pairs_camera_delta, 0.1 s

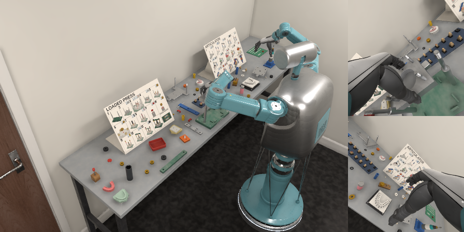R 613 -433 2203, 0 76 65, -77 -41 49, 96, tips 15 -12 123, 21 106 124, 4 106 125. L 231 -125 2057, 0 77 64, 76 42 -50, 86, tips 15 3 125, 21 -98 126, 4 -99 125. Base. Camera 1388, 0 -76 -64

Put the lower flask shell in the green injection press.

R: position x=+1 y=+0 z=+0 | L: position x=+20 y=+46 z=+15 rotation rx=+0.1 ry=+0.0 rz=+0.0 grip=-15 thumb thumb_x=+1 thumb_y=-44 thumb_z=-4 index index_x=-1 index_y=+30 index_z=+1 middle middle_x=+0 middle_y=+17 middle_z=-1 | base forward=+0 left=+0 turn_left=+0.0
